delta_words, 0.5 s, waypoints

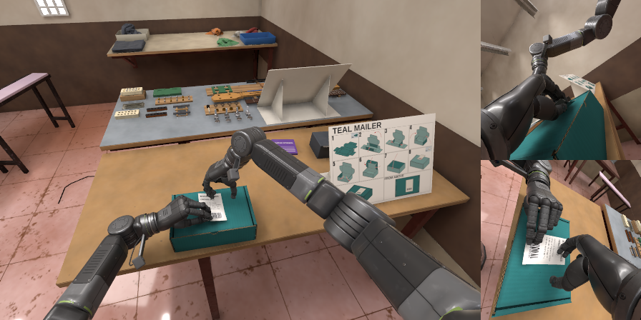R -55 556 484, 14 99 -3, -96 14 24, 52, tips 15 13 124, 24 80 125, 6 80 125, -10 40 66, -21 39 59. L -97 572 410, 80 53 29, -50 85 -18, 0, tips 15 -42 123, 23 -53 125, 6 -52 125, -10 -43 56, -22 -42 50. Base. Head -10 40. Camera 1453, 0 65 76, 100 0 0

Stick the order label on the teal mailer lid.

R left 8 down 19 near 2 tipaway 0t500499500i500500500m500500500r500500500l501500500 L right 0 tipaway 0 open 1t500483493i498510496m499509495r500500500l500500500
